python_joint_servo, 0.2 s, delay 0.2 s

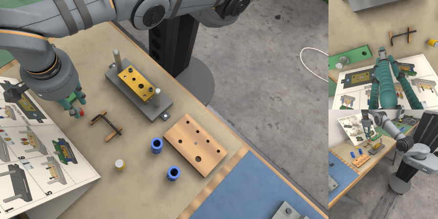R joints 50 51 62 25 -38 114 101, 65 -611 949, 1 0 -100, 87 50 1, 33. Torso joints 715. Base. Camera 405 -645 1564, -24 31 -92, 71 70 5
arm.servo_j([0.875, 0.891, 1.081, 0.435, -0.656, 1.997, 1.768])
arm.gripper.move(0.033)
torso.move(0.715)
base.move(0.000, 0.000, 0.000)

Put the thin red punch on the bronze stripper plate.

arm.servo_j([0.804, 0.976, 1.137, 0.424, -0.622, 1.932, 1.789])
